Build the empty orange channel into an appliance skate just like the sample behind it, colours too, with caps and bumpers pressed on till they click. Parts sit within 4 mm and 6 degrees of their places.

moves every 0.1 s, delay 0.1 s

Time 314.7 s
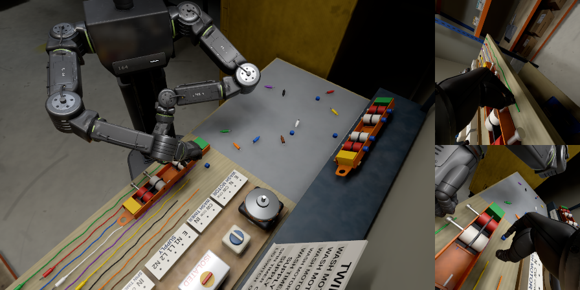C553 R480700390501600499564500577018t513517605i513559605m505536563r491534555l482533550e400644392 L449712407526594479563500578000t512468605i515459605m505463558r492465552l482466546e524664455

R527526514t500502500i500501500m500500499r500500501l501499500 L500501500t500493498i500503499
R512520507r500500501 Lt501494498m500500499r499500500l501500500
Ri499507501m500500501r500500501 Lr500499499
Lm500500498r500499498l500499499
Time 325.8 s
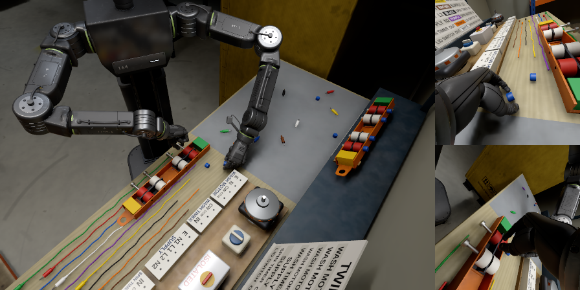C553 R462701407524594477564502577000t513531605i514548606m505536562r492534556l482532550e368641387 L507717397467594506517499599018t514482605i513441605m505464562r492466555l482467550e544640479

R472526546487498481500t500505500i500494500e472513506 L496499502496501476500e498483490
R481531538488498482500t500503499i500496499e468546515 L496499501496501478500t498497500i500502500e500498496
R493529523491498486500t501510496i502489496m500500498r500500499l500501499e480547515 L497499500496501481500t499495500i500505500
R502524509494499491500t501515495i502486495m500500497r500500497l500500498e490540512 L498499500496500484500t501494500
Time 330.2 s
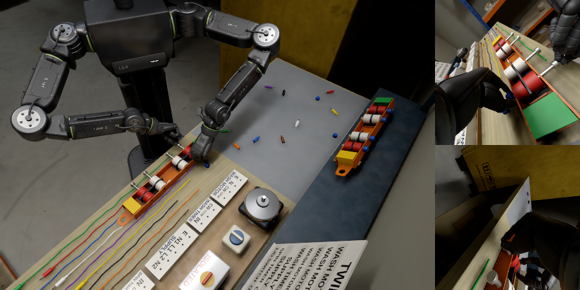C553 R459713417544582464563500578000t512535603i516544606m505536558r492534551l482533546e359656391 L482712399501600500560500580004t513472604i513449605m506462553r491464547l482465543e540634467

R506500495
R506500495
R506500496t500503499
R506499496
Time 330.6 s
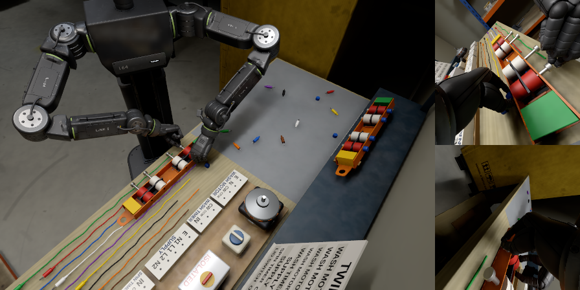C553 R462713415545582464563500578000t512535603i516544606m505536558r492534551l482533546e361655390 L482713399501600499560500580004t514472605i513449605m506462553r491464547l481465543e540635467

R506499496 L498499502
R505499496
R505499496 L497499503
R504499497i500497499
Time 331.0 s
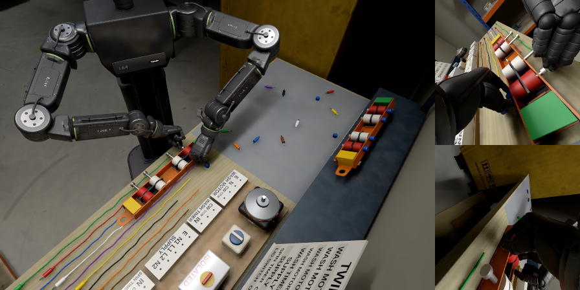C553 R464713413544582464563500578000t512535603i516543606m505536558r492534551l482533546e363654390 L482713399501600499560500580004t514472605i513449605m506462553r491464547l481465543e540635467

R504499497 L496499503
R503500498t500504499 L496500503
R503500498t500510496i501490496 L496500504
Rt500517493i503483492m500501499r500501499l500501499
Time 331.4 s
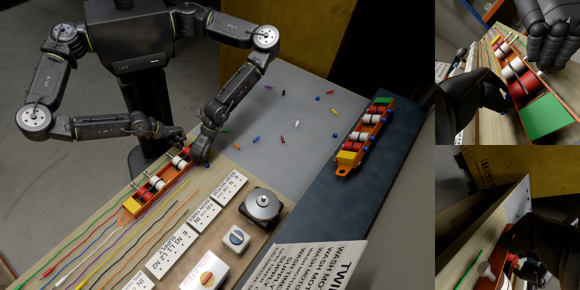C553 R465713412544582464563500578000t514535604i515544606m505536558r492534551l482533546e364654389 L481713399501600499560500580004t512472604i513448605m506462553r491464547l481465543e540635467

R500500500t500518492i503482491m500500498r500501498l501501498 L498499502
R499500501t500516492i504483491m500500497 L500499500
R498499501t501517491r500500498l500501498 L501499499
R498500502t501518492i505482491m500500498r500501498 L501499499500500500500
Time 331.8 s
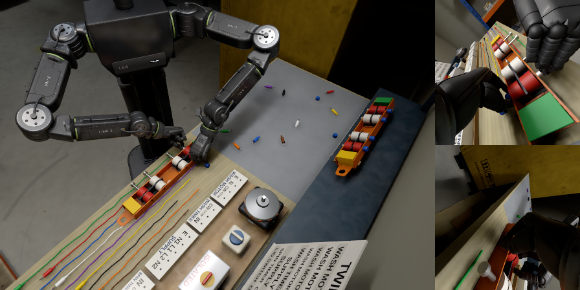C553 R465713412544582464563500578000t514536603i514543605m505537555r492535549l482534544e364654389 L481713399501600499560500580004t512472604i513448605m506462553r491464547l481465543e540635467

Ri504482491m500501498
R498500502i504481491l500500499
Rt502518493
Ri504480491
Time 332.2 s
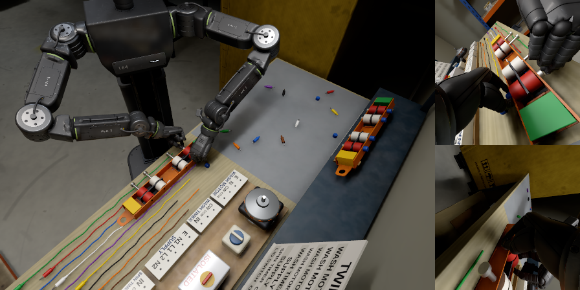C553 R464713413545582464563500578000t512537603i514543605m505538553r492536547l482535543e364654389 L482713399501600499560500580004t513472604i513448605m506462553r491464547l481465543e540635467

Rt503518492
Rt503518492i504479490
hold
Rt502510496i502487495m500501498r499501498l500501499
Rt501503499i501495498m500500499
Rt501502499m500500501r500499501l501500501
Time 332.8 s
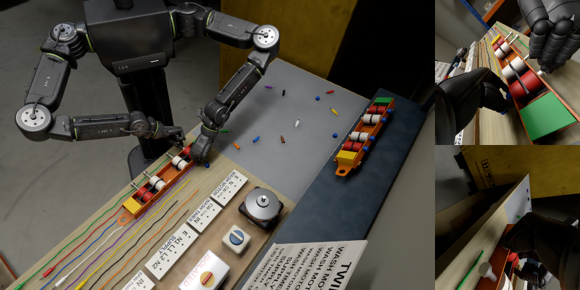C553 R464713413545582464563500578000t511537604i514544606m505538552r491537546l481536542e364654389 L482713399501600499560500580004t513472604i513448605m506462553r491464547l481465543e540635467

R500499501i502495498m500499504r500499503l501499503
Rm500499504r500499503l501498503
Rm500499503r500499502
R500500501r500499502l500499501
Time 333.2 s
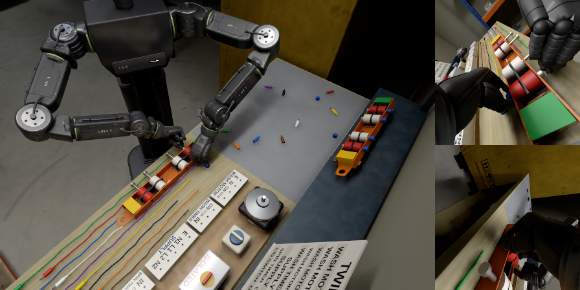C553 R464713413545582464563500578000t512536604i515544606m505537556r491535550l482534545e364654389 L482713399501600499560500580004t513472604i513448605m506462553r491464547l481465543e540635467

Ri500496499m500500501l500500501
R500500501t500503498
hold
hold
L500499500
L501499500
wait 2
